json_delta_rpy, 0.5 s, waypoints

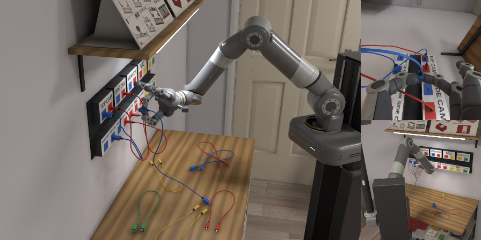R 736 -209 1191, 91 41 6, -6 -2 100, 5, tips 0 -16 157, 30 94 177, 0 12 160, -30 94 177. Base. Camera 1164 1232 1852, -34 -84 -42, -93 37 1

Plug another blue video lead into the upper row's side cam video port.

{"arm": {"position": {"x": 17.6, "y": -12.9, "z": 1.1}, "rotation": {"roll": -0.1, "pitch": 0.1, "yaw": -0.4}, "grip": 0.00, "thumb": {"thumb_x": 0.0, "thumb_y": 11.1, "thumb_z": -6.0}, "index": {"index_x": 0.0, "index_y": -6.0, "index_z": 2.0}, "middle": {"middle_x": 0.0, "middle_y": -19.9, "middle_z": -12.0}, "ring": {"ring_x": 0.0, "ring_y": -6.0, "ring_z": 2.0}}}
